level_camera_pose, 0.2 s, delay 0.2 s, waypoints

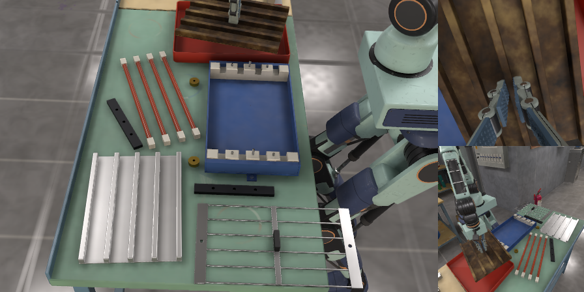R 77 828 1214, 0 100 -1, 24 1 97, 11. Base. Camera 941, 3 75 66, 100 -4 0
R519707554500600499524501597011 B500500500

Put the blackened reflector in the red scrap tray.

R517719567500600500505500600000
